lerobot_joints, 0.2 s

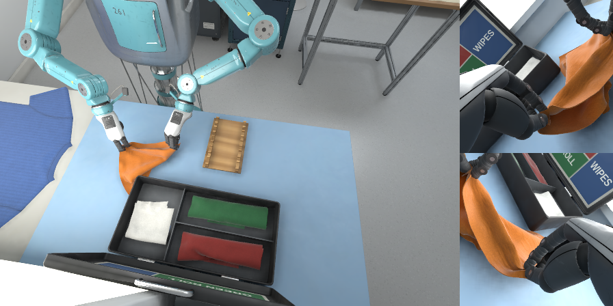R joints 57 14 -73 85 29 -61 41, 517 26 920, 3 2 -100, 87 49 4, 0, tips 15 44 122, 22 51 124, 4 54 124. L joints 72 55 -102 114 12 -49 82, 489 207 927, 19 -4 -98, -96 21 -20, 0, tips 15 -44 122, 22 -56 125, 4 -55 124. Torso joints 391. Base. Camera 894 441 1683, -46 -4 -89, -14 99 3
{"right_j1.pos": 56.7, "right_j2.pos": 13.8, "right_j3.pos": -73.0, "right_j4.pos": 85.0, "right_j5.pos": 28.8, "right_j6.pos": -61.1, "right_j7.pos": 41.2, "right_grip.pos": 0, "right_thumb_x.pos": 15.0, "right_thumb_y.pos": 44.0, "right_thumb_z.pos": 121.6, "right_index_x.pos": 21.7, "right_index_y.pos": 51.4, "right_index_z.pos": 123.7, "right_middle_x.pos": 4.3, "right_middle_y.pos": 53.8, "right_middle_z.pos": 124.0, "left_j1.pos": 71.9, "left_j2.pos": 55.0, "left_j3.pos": -102.1, "left_j4.pos": 113.9, "left_j5.pos": 12.0, "left_j6.pos": -48.6, "left_j7.pos": 82.3, "left_grip.pos": 0, "left_thumb_x.pos": 15.1, "left_thumb_y.pos": -43.9, "left_thumb_z.pos": 121.8, "left_index_x.pos": 21.5, "left_index_y.pos": -56.5, "left_index_z.pos": 125.0, "left_middle_x.pos": 3.9, "left_middle_y.pos": -55.0, "left_middle_z.pos": 124.2, "t1.pos": 390.9, "forward.pos": 0.0, "left.pos": 0.0, "turn_left.pos": 0.0}

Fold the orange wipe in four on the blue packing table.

{"right_j1.pos": 58.3, "right_j2.pos": 17.5, "right_j3.pos": -72.9, "right_j4.pos": 89.9, "right_j5.pos": 30.7, "right_j6.pos": -61.9, "right_j7.pos": 41.5, "right_grip.pos": 0, "right_thumb_x.pos": 17.2, "right_thumb_y.pos": 55.4, "right_thumb_z.pos": 116.9, "right_index_x.pos": 20.5, "right_index_y.pos": 44.0, "right_index_z.pos": 120.0, "right_middle_x.pos": 4.5, "right_middle_y.pos": 50.5, "right_middle_z.pos": 122.6, "left_j1.pos": 76.4, "left_j2.pos": 54.7, "left_j3.pos": -103.0, "left_j4.pos": 114.2, "left_j5.pos": 18.3, "left_j6.pos": -46.2, "left_j7.pos": 76.6, "left_grip.pos": 0, "left_thumb_x.pos": 16.7, "left_thumb_y.pos": -56.0, "left_thumb_z.pos": 116.8, "left_index_x.pos": 20.4, "left_index_y.pos": -45.2, "left_index_z.pos": 120.6, "left_middle_x.pos": 4.4, "left_middle_y.pos": -52.0, "left_middle_z.pos": 122.9, "t1.pos": 390.9, "forward.pos": 0.0, "left.pos": 0.1, "turn_left.pos": 0.0}
